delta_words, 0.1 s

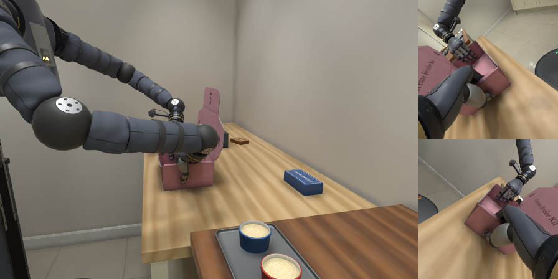R -85 322 772, -10 97 23, -37 -25 90, 3, tips 16 38 122, 21 56 126, 4 55 125, -12 58 120, -27 54 109. L -144 321 1000, 1 99 -13, -8 13 99, 2, tips 17 -37 123, 21 -55 126, 3 -53 125, -12 -51 122, -27 -51 109. Base. Camera 357, 0 25 97, 100 0 0

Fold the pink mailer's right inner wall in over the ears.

R left 1 away 2 tipaway 1 close 2t504535480i498474487m500494497r500500500l501498499 L right 2 down 3 away 5 tipaway 0 close 2t504462479i497530484m502511494r501506497l500501499 B500500500
